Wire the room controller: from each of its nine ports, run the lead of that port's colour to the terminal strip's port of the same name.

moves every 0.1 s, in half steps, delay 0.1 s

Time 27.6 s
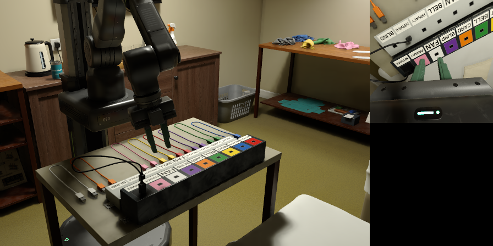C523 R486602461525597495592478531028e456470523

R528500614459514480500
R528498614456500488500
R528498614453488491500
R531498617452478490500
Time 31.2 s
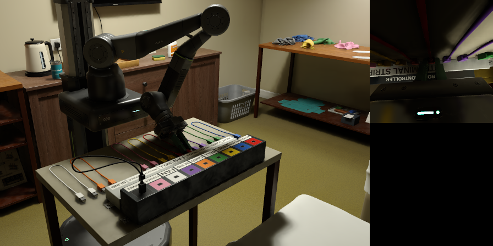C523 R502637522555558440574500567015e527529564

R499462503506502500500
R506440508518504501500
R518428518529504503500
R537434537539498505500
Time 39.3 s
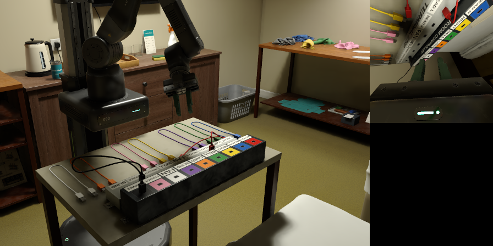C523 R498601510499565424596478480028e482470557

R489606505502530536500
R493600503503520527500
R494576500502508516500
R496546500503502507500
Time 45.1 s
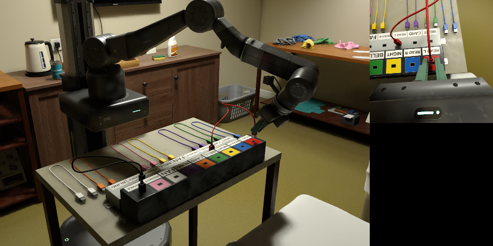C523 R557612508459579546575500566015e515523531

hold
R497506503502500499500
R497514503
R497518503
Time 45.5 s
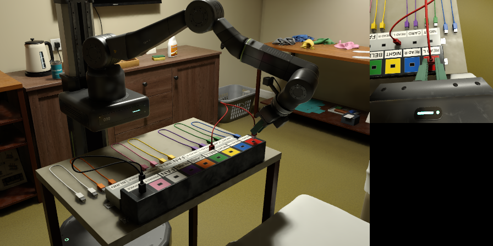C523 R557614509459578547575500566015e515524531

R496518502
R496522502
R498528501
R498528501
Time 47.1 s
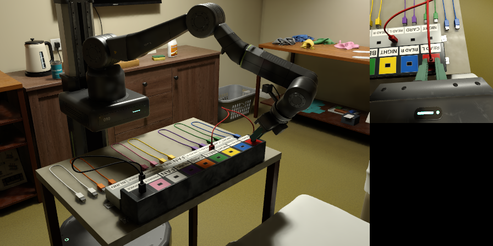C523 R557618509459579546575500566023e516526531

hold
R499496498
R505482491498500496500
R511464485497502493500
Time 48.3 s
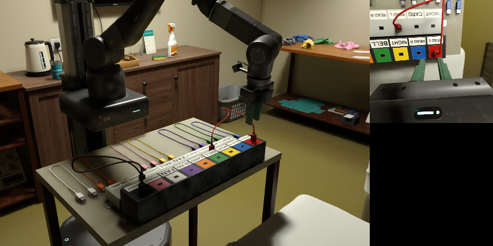C523 R545602503509599509570487570028e491482541

R381498489460498462500
R381500489460500462500
R380500487461504464500
R380500487464508465500
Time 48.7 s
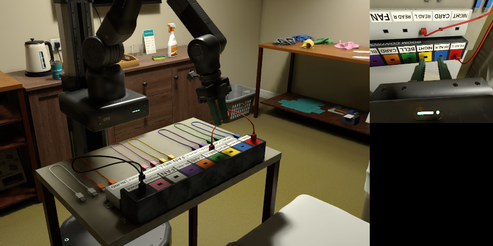C523 R523602501532593484568489573028e474467547

R380500487465512467500
R382500488465514469500
R380500487467512473500
R380500487467510477500
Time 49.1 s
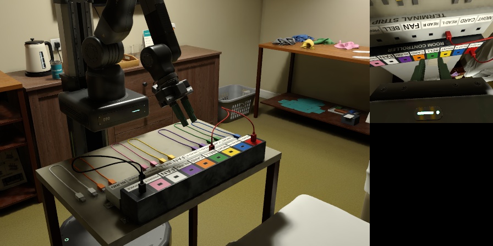C523 R498602498549577460571490569028e468466542

R382498486466510482500
R386502487468512485500
R405518479469512487500
R426540474472510490500
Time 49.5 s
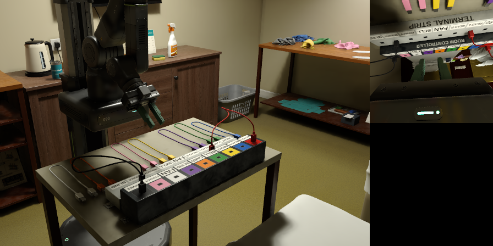C523 R474603495554559440576497565028e474482520

R450572488
R469594509499502503500
R486586512504500505500
R496560506503500503500
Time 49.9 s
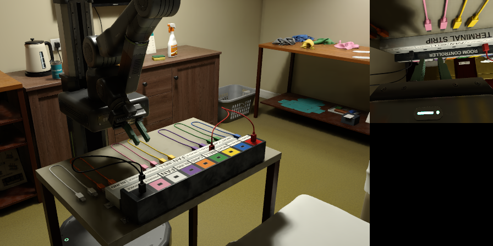C523 R467621495552557437577500564028e483515497

R498530501501500502500
hold
hold
hold
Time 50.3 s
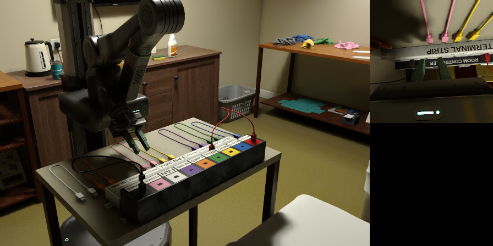C523 R467623495552557437577500564028e484520496

hold
hold
R501498502
hold
hold
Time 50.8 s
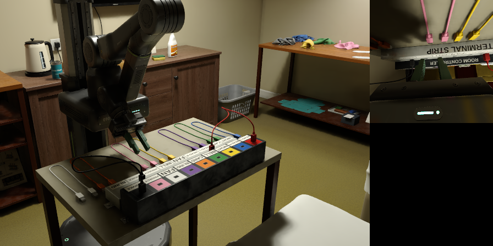C523 R467623495552557437577500564028e484519496

hold
R498530501500496500500
R498560501500494500500
R498566501
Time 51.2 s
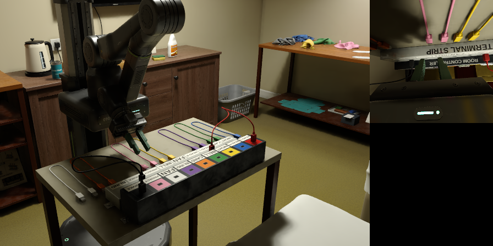C523 R467627495553557438576500565028e484528492

R499552503500498500500
R499532503
hold
hold
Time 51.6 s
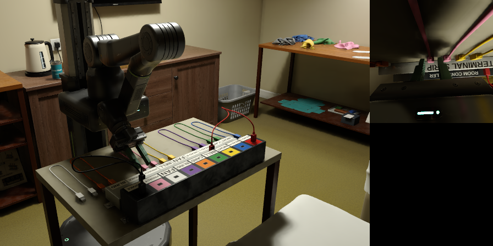C523 R467637495554558438575500566028e484537489

R501500502500500500472
hold
hold
R498498501
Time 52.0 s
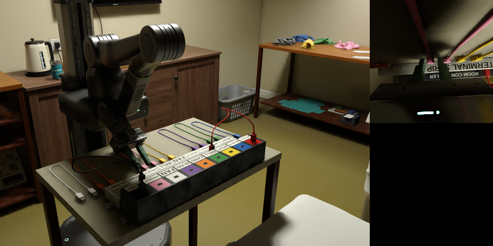C523 R467637495554558439575500566018e484537490

hold
hold
hold
hold
R499476503
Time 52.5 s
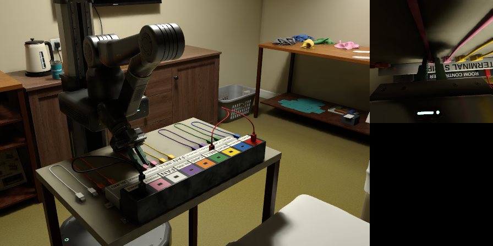C523 R467637495554558439575500566015e484537489

R498452501501500502500
R491430493507502506500
R481418486511504511500
R465416473512510514500
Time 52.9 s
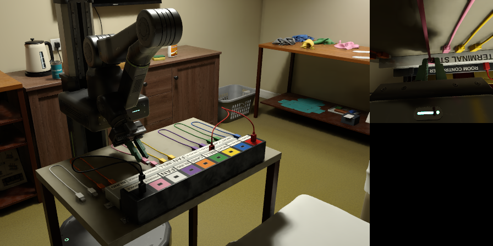C523 R465624493551562440576501565015e477512494

R446426460516518517500
R432448446521524519500
R426476438526524522500
R428496430532524524500
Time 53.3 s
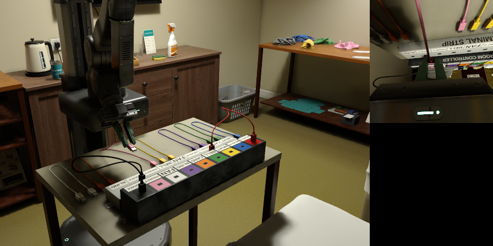C523 R452613482533576444585503553015e453478510

R431502427534524525500
R457500429539516525500
R503500434540504524500
R545500453546494526500
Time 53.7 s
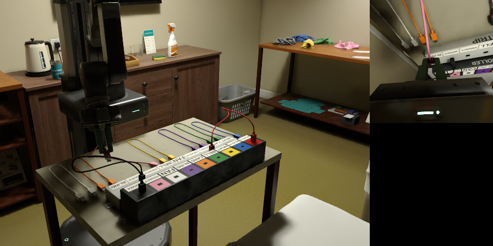C523 R443613468514591461590505544015e444471516

R579502482551484529500
R596500506554480530500
R598500518554480532500
R595502521555482533500
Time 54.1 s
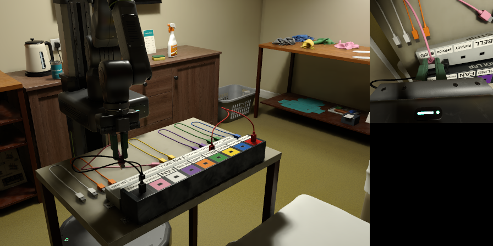C523 R460613464496600497583505556015e458477514

R592508522557484537500
R576516520554488536500
R552524515546492533500
R525526509533498523500
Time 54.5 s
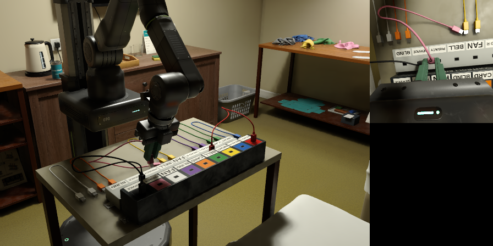C523 R478616468470589533575502566015e476496505

R509520505518500512500
R499510503506500504500
R497504503
hold
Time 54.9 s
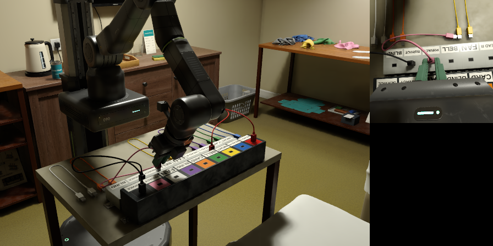C523 R481619469462582543575500566015e479503502

hold
hold
R500506500
R500514500
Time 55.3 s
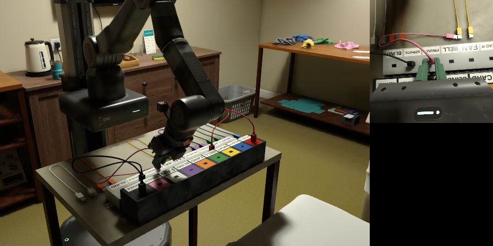C523 R481620469462582543575500566015e479504502

R498520501
R498520501
R499522503
R499524503
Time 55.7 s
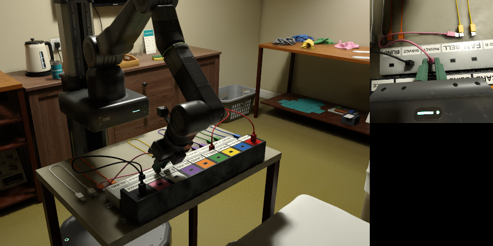C523 R480624468462582543575500566015e480507500

R497528503
R498532505
R498530505
R498522505
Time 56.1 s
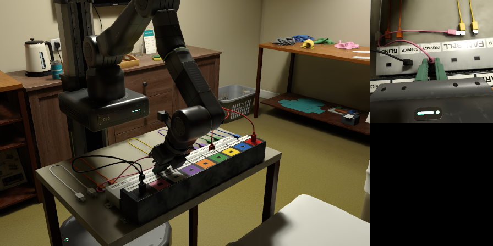C523 R480626468461581544575500566015e481509499

R497512503
R499500503
R499498503
hold
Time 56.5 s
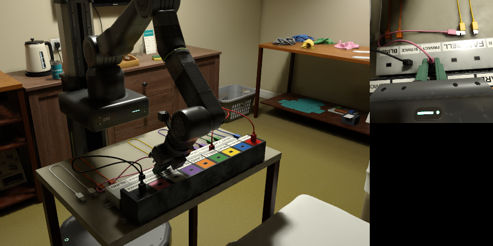C523 R480626468461581543575500566015e481508500

hold
hold
R499498503500500500513
hold
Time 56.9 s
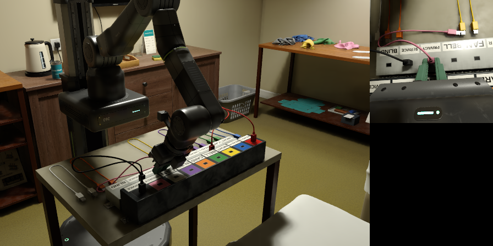C523 R480626469462582543575500566015e481508500

hold
hold
hold
hold
R505486496497500497500
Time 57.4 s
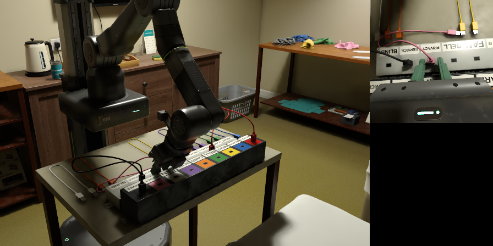C523 R480626469462582543575500566028e481508500

R514466486493500494500
R518438480491498489500
R515412483491496484500
R509396490493490473500
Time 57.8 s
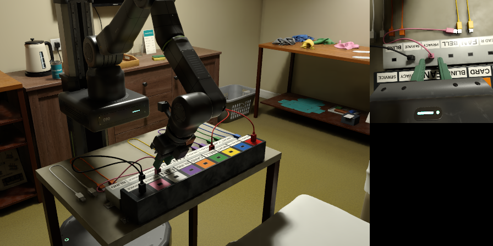C523 R484611465469588537573497568028e477498504

R504392498496482460500
R499398509500474454500
R495412519503468451500
R494440528504466453500
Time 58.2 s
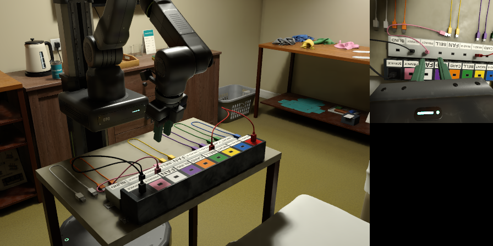C523 R484593466491594533557477579028e464480515

R493470535506466458500
R493492540507466460500
R492498542506466458500
R490498543503466455500
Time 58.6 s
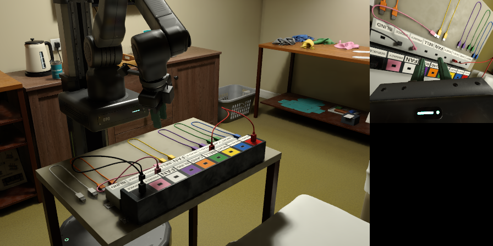C523 R482589474511592538525461588028e456473519

R492498542500466452500
R491498541494466450500
R491498541490468450500
R491498541486470450500
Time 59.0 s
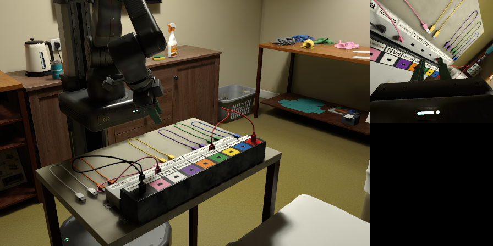C523 R481589483534585540488461591028e449469521

R492498542481472449500
R491508541477474451500
R491526541476476452500
R492556538479480455500
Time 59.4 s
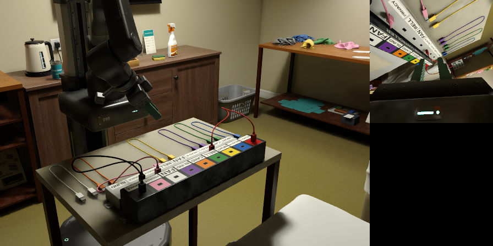C523 R479592491556575536461485591028e442468520

R492588534482484462500
R495608524488488470500
R497612514497494482500
R498598505502498490500
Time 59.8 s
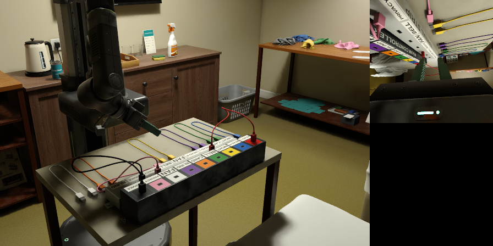C523 R478613496568564536452502588028e441484500

R499572503506498498500
R500540504504500500500
R500516504503500501500
hold
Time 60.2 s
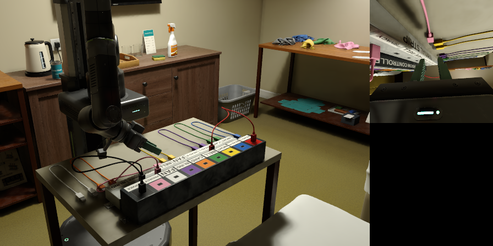C523 R478623496569561538452500587028e442495491

hold
R501498502
R501514502500498500500
R502542504500496500500
R502558504500496500500
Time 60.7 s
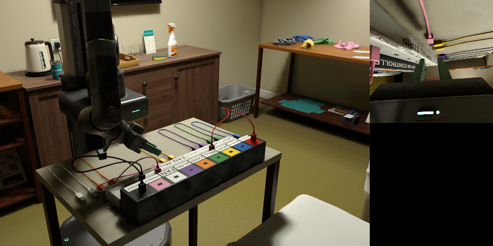C523 R478626496569561539451500587028e443499489

R501558502
R499542503
R499520503498500501500
R501506502
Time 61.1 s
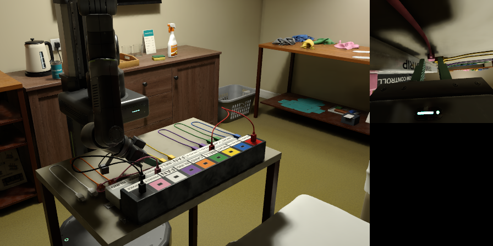C523 R478637496568561540449500586028e444507484

R501500502
hold
R499498503500500500472
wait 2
R501498502
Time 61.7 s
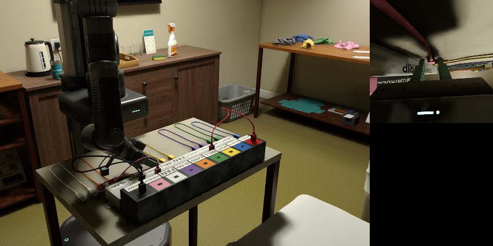C523 R478637496568562540449500586028e444507484

hold
hold
hold
hold
R501476502
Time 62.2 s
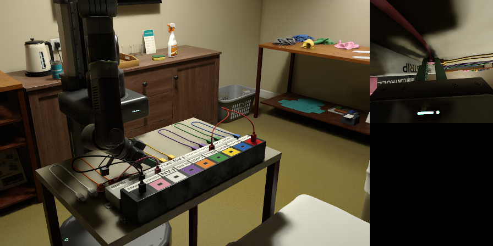C523 R478637496568562540449500586015e444507484

R501450502501500502500
R500422496509500511500
R502404484520500522500
R505394470525502533500
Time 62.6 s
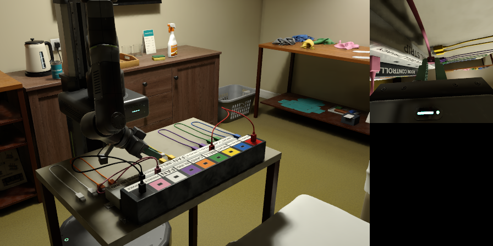C523 R478622495563564544450490586015e445493493

R506396456526504541500
R507410449524506548500
R507430445522510554500
R507462445520514559500
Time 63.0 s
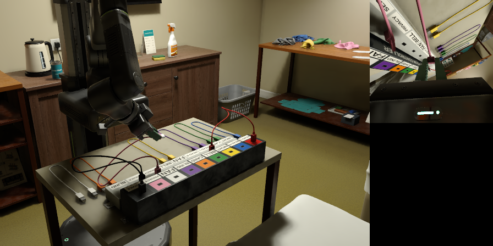C523 R479603484541573554463459584015e450482505

R507486445516516560500
R507500445512518560500
R507502445508520560500
R506502446501524560500
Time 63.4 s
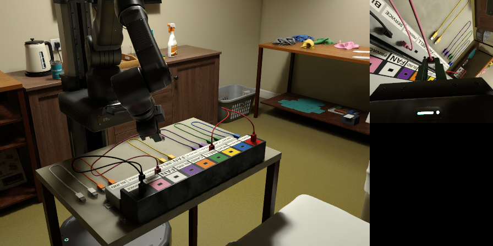C523 R481601471514580558496442581015e459488502

R506500446496526558500
R506498446493526557500
R507500443490528554500
R507500443486530554500
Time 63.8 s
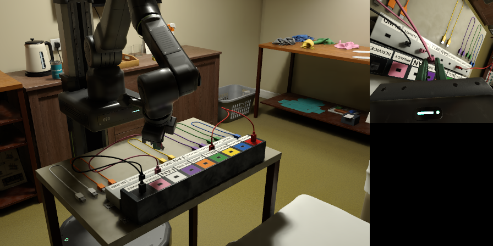C523 R482601459490584554536452580015e467497499

R506502446483530553500
R506508448480530552500
R505520450480532550500
R504534462482528544500
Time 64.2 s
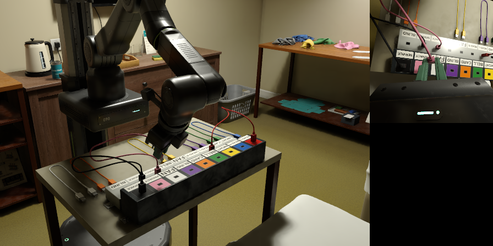C523 R484603447469582547566483573015e474509495

R502544478487520536500
R501538491492512523500
R499526498498504510500
R499512503
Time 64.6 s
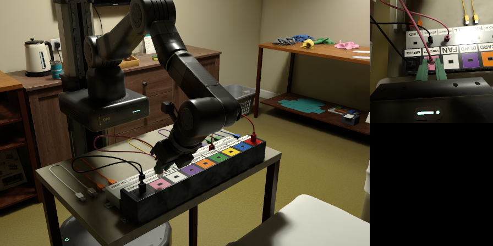C523 R484611443459579546575500566015e479520492

R499502503500500500500
R499498503
hold
hold
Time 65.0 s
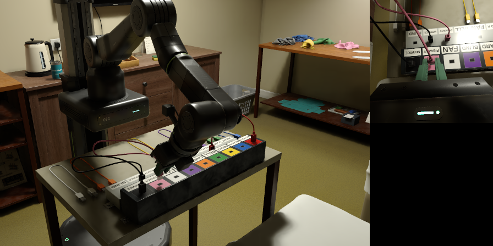C523 R484612444459579546575500566015e479520492

hold
R499508503
R499516503
R499522503
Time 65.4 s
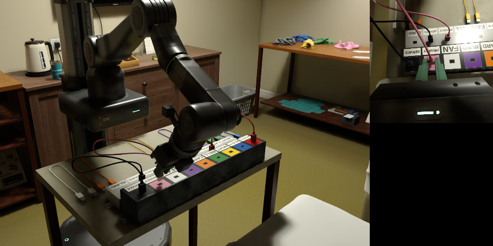C523 R484614444459579546575500566015e479521491

R501520502
R501522502
R499524503499500498500
R499526503
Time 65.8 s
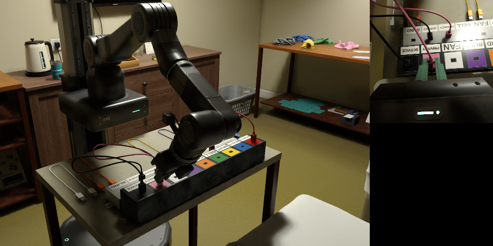C523 R484618444459578546575500566015e479524490

R499530503
R499524503
R499522503
R499512503
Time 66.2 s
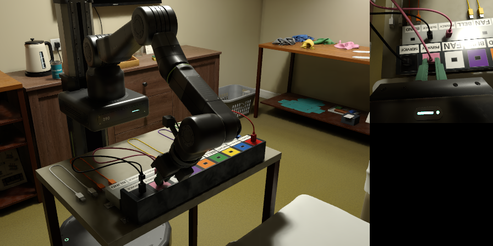C523 R484619444459578547575500566015e480526490

R499500503
R499498503
hold
hold
